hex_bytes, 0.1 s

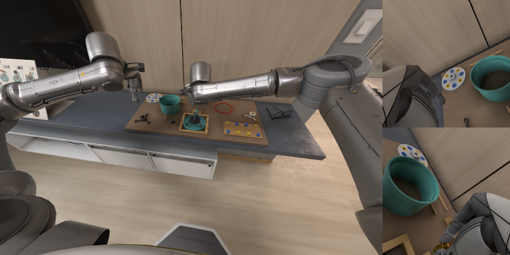R 9 395 571, 14 98 10, -37 -4 93, 0, tips 17 39 134, 18 62 135, 7 48 69, -11 45 61. L -231 311 501, 1 100 0, 10 0 -99, 36, tips 13 -14 126, 16 -87 128, 7 -47 80, -11 -43 71. Base. Head 9 45. Camera 481, 0 71 70, 100 0 0

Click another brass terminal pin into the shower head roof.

8A673A7BE800800800FFF800800800800800800800800800800800800800800800800800800A5C800800800800800800800800800800800800800800800800800
